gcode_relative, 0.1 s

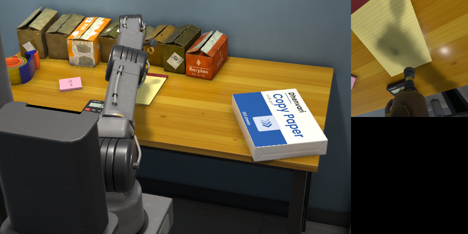R 705 189 67, 0 0 -100, -21 -98 0, 40. Base. Camera -871 -466 1001, 80 26 -54, 30 -95 -3

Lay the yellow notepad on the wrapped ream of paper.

G91 G1 X0.6 Y0.3 Z-12.9
